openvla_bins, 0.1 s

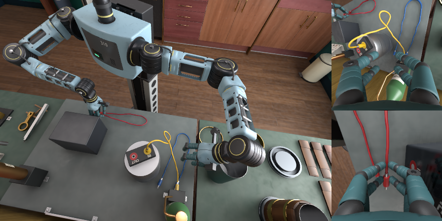R -390 17 887, -3 58 81, -22 79 -57, 2, tips 18 -9 132, 19 10 132, -19 12 131, -19 -14 131. L 91 171 556, -51 31 80, 82 44 36, 34, tips 18 25 131, 19 -25 131, -19 -25 131, -19 25 131. Base. Camera 846, 4 -53 -85

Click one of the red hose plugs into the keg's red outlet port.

136 122 116 124 140 124 0 128 128 128 128 128 128 128 128 128 128 128 128 128 128 128 128 128 128 78 128 128 128 128 128 128 128 128 128 128 128 128 128 128 128
